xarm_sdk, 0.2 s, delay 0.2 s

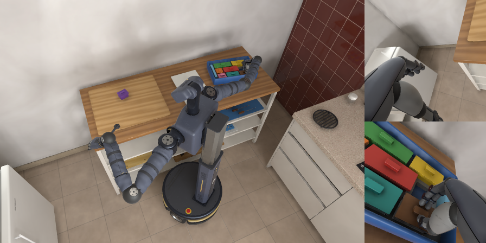R 47 -894 74, 2 0 -100, 69 -73 1, 18, tips 13 32 123, 23 64 125, 6 65 125, -10 43 55, -22 42 51. L 418 413 243, 0 0 -100, -99 -15 0, 96, tips 15 12 123, 21 -106 124, 4 -106 125, -13 -107 122, -28 -104 102. Base. Camera -410 842 1572, 32 -52 -79, -84 -54 1
right.set_servo_cartesian([47.2, -893.9, 74.2, 179.3, -0.9, 43.4])
right.set_gripper_position(156)
right.move_thumb(13.2, 31.9, 123.4)
right.move_index(23.2, 64.1, 124.7)
right.move_middle(5.9, 64.9, 124.7)
right.move_ring(-9.9, 43.0, 55.5)
right.move_little(-22.2, 42.0, 50.8)
left.set_servo_cartesian([418.0, 413.2, 242.7, -179.8, 0.2, -81.3])
left.set_gripper_position(850)
left.move_thumb(15.1, 12.0, 123.1)
left.move_index(21.1, -105.7, 124.2)
left.move_middle(4.0, -106.2, 125.3)
left.move_ring(-12.6, -106.9, 121.5)
left.move_little(-28.2, -104.4, 102.2)
base.move(0.0, 0.0, 0.0)

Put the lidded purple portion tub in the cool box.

right.set_servo_cartesian([80.6, -857.4, 104.4, 179.3, -0.9, 44.8])
right.set_gripper_position(200)
right.move_thumb(14.4, 27.5, 124.5)
right.move_index(23.1, 64.6, 124.7)
right.move_middle(5.8, 65.4, 124.7)
right.move_ring(-9.9, 41.6, 60.0)
right.move_little(-22.2, 40.8, 54.0)
left.set_servo_cartesian([418.2, 413.9, 242.4, -179.8, 0.1, -81.4])
